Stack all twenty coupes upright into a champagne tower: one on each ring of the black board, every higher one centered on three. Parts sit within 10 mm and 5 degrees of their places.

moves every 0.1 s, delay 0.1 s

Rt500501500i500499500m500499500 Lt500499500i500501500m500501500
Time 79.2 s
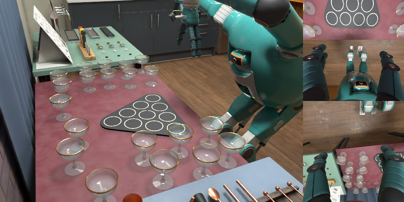C529 R536564577500600501533501406126t500425646i512574647m488574647e550530647 L535570487500600500467500595126t500575645i512426647m488426647e583525430

R497501501500501500500t500509500i500491500m500491500 L501501497500498500500t500491500i500509500m500509500
R493503502500504500500t500512500i500488500m500488500 L503503492500494500500t500488500i500512500m500512500
R486509503500507500500t500511500i500489500m500489500 L505508482500489500500t500489500i500511500m500511500
R479516505500509500500t500508499i500490499m500490499 L508514471500486500500t500492500i500511500m500511500
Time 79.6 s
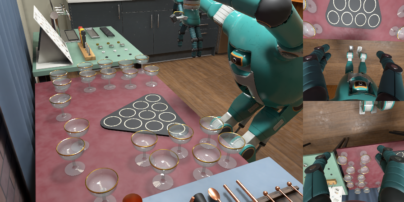C529 R533565578500600501529501404111t500435646i512563647m488563647e550530647 L536570485500600500462500592112t500565646i512436647m488436647e584525429

R472522506500510500500t500506500i500496500m500496500 L510519463500484500500t500493500i500504500m500504500
R468525507500510500500t500506500i500496500m500496500 L510522460500484500500t500494500i500504500m500504500
R467527508500510500500t500496500 L511523459500484500500t500501500i500501500m500501500
R467528508500511501500t500499501i500494500m500494500 L511524459500484499500t500502500i500505500m500505500e529510477
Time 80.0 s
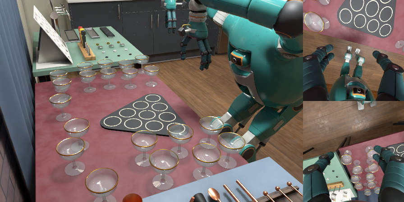C529 R521575581500600501515501401096t500443646i512557647m488557647e549533648 L540579469500600500441500581097t500557646i512443647m488443647e593530418

R467528508500511501500t500502500i500498500m500498500 L511524459500483499500t500500499i500503500m500503500
R466528508500510501500t500503500 L512524459500483500500t500499500i500501500m500501500
R467529508500510500500t500507500i500497500m500497500 L511524460500484500500t500494500i500503500m500503500
R467529508499510500500t500500499i500499500m500499500 L511524460500484500500t500498500i500501500m500501500
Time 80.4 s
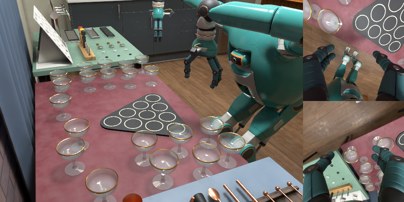C529 R507588584500600501499501400093t500443646i512554647m488554647e547536647 L545589451500600500423500564095t500558646i512446647m488446647e606535409

R468529508499510501500t500504500i500497500m500497500 L511525460500484500500t500495500i500504500m500504500
R468530507500510501500t500499500i500502500m500502500 L511526460499484500500t500500499i500499500m500499500
R472529507500511501500e490502491 L510527463499484500500t500501500
R476528506500511501500e491503492 L509527467500483500500
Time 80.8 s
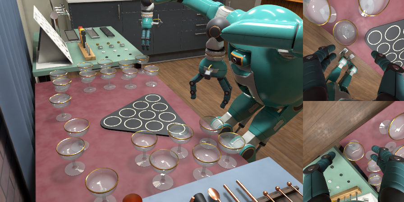C529 R493601587501600500484500401090t500445646i512552647m488552647e543539645 L550600433500600500410500543089t500554645i512448647m488448647e618540403

R483522504500509501500 L507522476500485500500
R491516502500507500500 L504516486500489500500
R496508501500504500500 L501510494500493500500
R499503501
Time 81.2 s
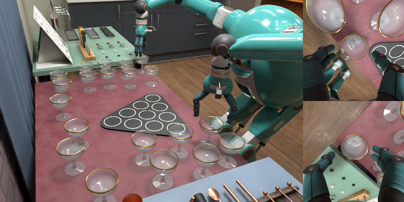C529 R487609589500600500472500404092t500445646i512554647m488554647e540541642 L552609424500600500403500525092t500556646i512447647m488447647e624543401

hold
R500500500
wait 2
R501507498
R501514496
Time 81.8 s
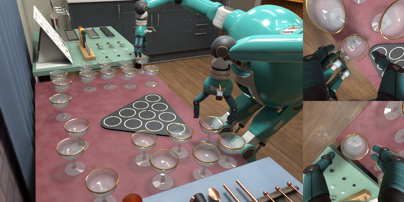C529 R486610589500600500471500404092t500445646i512554647m488554647e539541642 L552610424500600500403500524092t500556646i512447647m488447647e624543401

R501517497
R500515499
R500510500
R500507500
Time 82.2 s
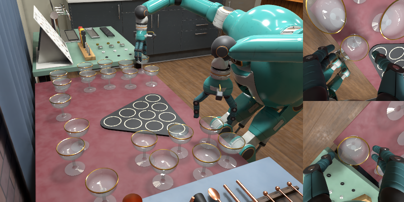C529 R487617588500600500472500404092t500445646i512554647m488554647e538543641 L552610424500600500403500524092t500556646i512447647m488447647e624543401

hold
hold
hold
R500500500t500509500i500492500m500492500
R500501500t500513500i500489500m500489500
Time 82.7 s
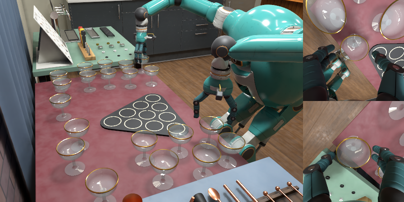C529 R487618588500600500472500404092t500445646i512554647m488554647e538543641 L552610424500600500403500524092t500556646i512447647m488447647e624543401

Ri500489500m500489500
Ri500490500m500490500
Rt500492500i500500499m500500499
Rt500497500i500499500m500499500
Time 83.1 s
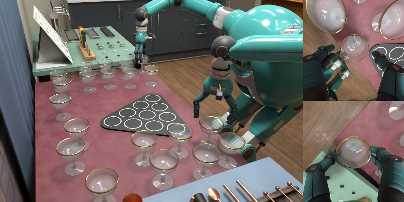C529 R487618588500600500472500404072t500454646i512544647m488544647e538543641 L552610424500600500403500524092t500556646i512447647m488447647e624543401

Rt500503500i500498500m500498500
R500499500t500510499i500491500m500491500
R500493500
R500483499t500508499i500491499m500491499
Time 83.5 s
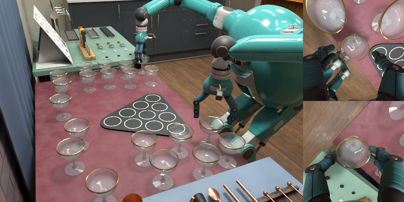C529 R487618588500600500472500404072t500453646i512543647m488542647e538543641 L552610424500600500403500524092t500556646i512447647m488447647e624543401

R501469498500501501500
R502458495
R504453487500501500500e500486494
R505454477500501499500e495484487
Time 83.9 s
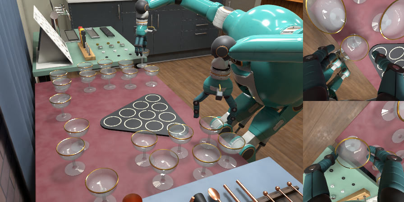C529 R487603586499600500470500404071t500453645i512541647m488541647e539539641 L552610424500600500403500524092t500556646i512447647m488447647e624543401

R507462466500502499500e489486480
R509473457e485489475
R510484451500502500500e484489471
R511492449500502500500e483490467
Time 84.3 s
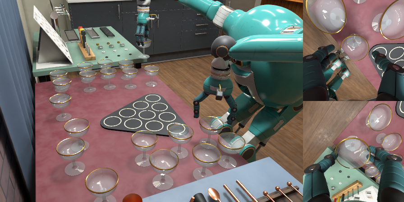C529 R490590573500600500468500405071t500453645i512541647m488541647e535535634 L552610424500600500403500524092t500556646i512447647m488447647e624543401

R511498448500502500500e483493465
R510501447500502500500e484495463
R510503447500502500500e485495460
R511503447499502500500e487496459
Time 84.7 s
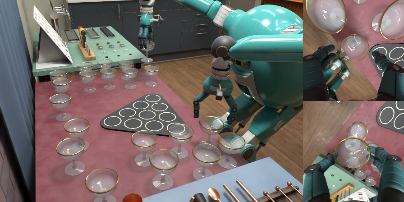C529 R495588550500600501465501406071t500453645i512541647m488541647e528531618 L552610424500600500403500524092t500556646i512447647m488447647e624543401

R511503448499502500500e489498458
R511503448500502500500e491499455
R510503447500502500500e495497454
R511503447
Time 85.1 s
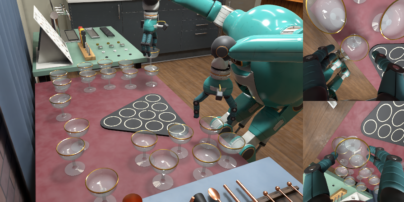C529 R500590528500600501463501407071t500453645i512541647m488541647e523530599 L552610424500600500403500524092t500556646i512447647m488447647e624543401

R511504448499502500500
R511507448499502500500
R510512449500502500500
R509517451500502501500e507509452
